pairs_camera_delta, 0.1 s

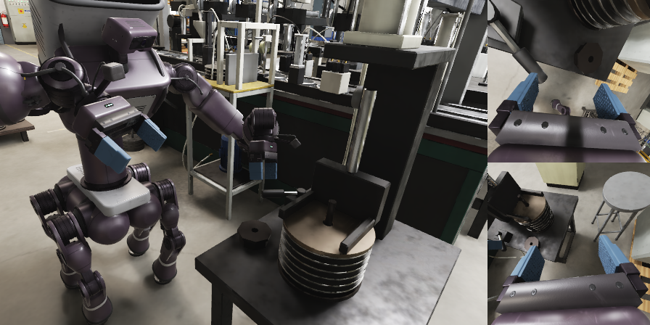R -183 -22 528, 73 68 2, -33 39 -86, 93. L 62 40 918, 1 100 -4, -48 -3 -88, 94. Camera 573, 6 -90 -43

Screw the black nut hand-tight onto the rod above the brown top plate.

R: position x=+0 y=-2 z=-1 rotation rx=-0.1 ry=+0.0 rz=-0.1 | L: position x=-9 y=+16 z=-28 rotation rx=+3.7 ry=+16.0 rz=+4.1
